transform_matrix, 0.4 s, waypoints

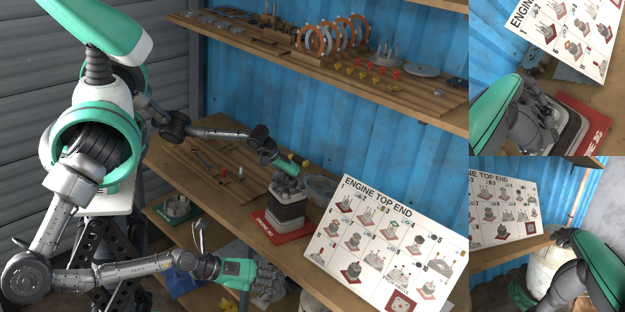R 383 -293 165, 51 29 -81, 84 -38 39, 96, tips 15 -21 118, 21 115 119, 4 116 120, -12 116 116, -28 111 97. L 542 69 171, 1 -1 -100, -99 15 -1, 9, tips 18 -29 106, 19 -63 108, 7 -44 65, -10 -42 58, -22 -42 52. Base. Camera 184 -1098 1038, 13 84 -52, 99 -12 5
right matrix: 0.195 0.840 0.506 0.383 0.881 -0.377 0.287 -0.293 0.432 0.390 -0.813 0.165; gripper: 0.096; thumb: 0.015 -0.021 0.118; index: 0.021 0.115 0.119; middle: 0.004 0.116 0.120; ring: -0.012 0.116 0.116; little: -0.028 0.111 0.097
left matrix: -0.154 -0.988 0.013 0.542 -0.988 0.154 -0.013 0.069 0.010 -0.015 -1.000 0.171; gripper: 0.009; thumb: 0.018 -0.029 0.106; index: 0.019 -0.063 0.108; middle: 0.007 -0.044 0.065; ring: -0.010 -0.042 0.058; little: -0.022 -0.042 0.052
base: 0.000 0.000 0.000

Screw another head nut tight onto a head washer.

right ring: -0.012 0.115 0.117; little: -0.028 0.113 0.096
left matrix: -0.154 -0.988 -0.004 0.530 -0.988 0.154 0.007 0.072 -0.006 0.005 -1.000 0.172; gripper: 0.008; thumb: 0.018 -0.030 0.106; index: 0.018 -0.064 0.108; middle: 0.007 -0.044 0.073; ring: -0.010 -0.039 0.063; little: -0.021 -0.039 0.057
